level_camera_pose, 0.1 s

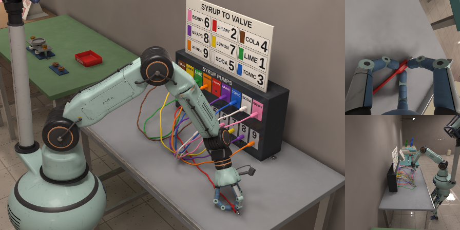R 211 1095 1160, 24 84 -49, -61 -26 -75, 19, tips 0 -17 132, 17 10 132, -13 9 133. Base. Camera 1101, 0 52 85, 100 0 0
R553774540524584451439474425019t500500500i500500500m500500500 B500500500

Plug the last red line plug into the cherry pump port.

R553774540524584451439474425002t500501499i495497498m504497497
